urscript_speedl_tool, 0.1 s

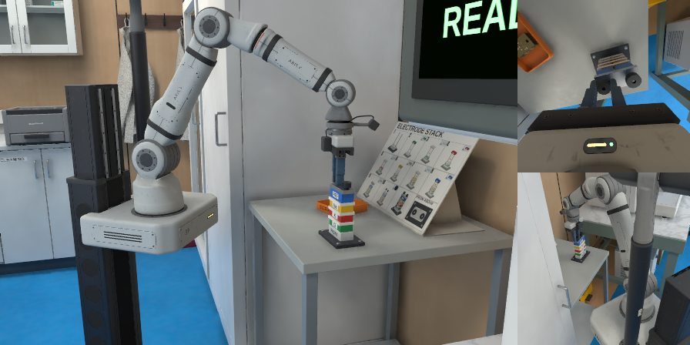R 205 271 1147, -1 100 0, 8 0 -100, 23. Base. Camera 430, 0 21 98, 100 2 0

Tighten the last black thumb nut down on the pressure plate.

speedl(in_tool([0.000, 0.000, 0.000, -0.01, 0.01, 0.14]), a=5)
rq_move(167)
set_base([0.000, 0.000, 0.00])
